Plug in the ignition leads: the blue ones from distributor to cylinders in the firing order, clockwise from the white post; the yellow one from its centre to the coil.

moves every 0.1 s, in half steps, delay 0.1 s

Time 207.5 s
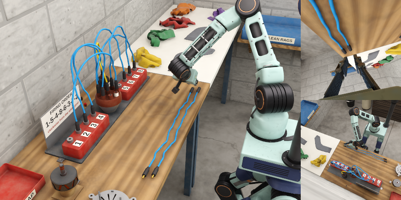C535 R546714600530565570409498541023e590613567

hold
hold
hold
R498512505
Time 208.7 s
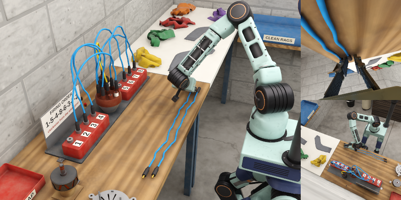C535 R545725604529564571408500538023e586621572

hold
R500502500500500500477
hold
hold
hold
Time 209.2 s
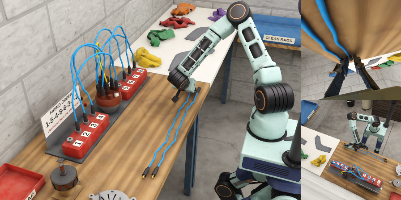C535 R545725604529564571408500538015e585621572

hold
hold
hold
hold
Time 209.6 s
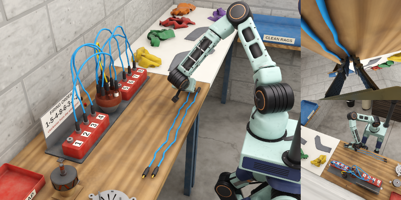C535 R545725604529564571408500538013e586621572

R500492500497504504500
R499480498495506509500
R497462499494512516500
R497452499492518521500
